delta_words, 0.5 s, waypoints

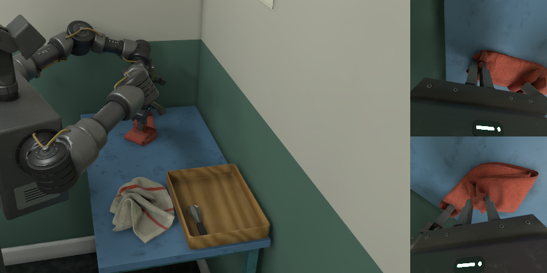R -193 931 1630, -6 94 33, -27 31 -91, 28. L -203 954 1760, 2 100 -6, 27 -6 -96, 7. Base. Camera 969, 3 51 86, 100 -6 0

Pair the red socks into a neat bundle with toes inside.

R right 44 up 54 near 49 tipnear 6 ccw 1 tipleft 4 L right 3 up 56 near 33 tipaway 1 cw 8 open 1 B500500500
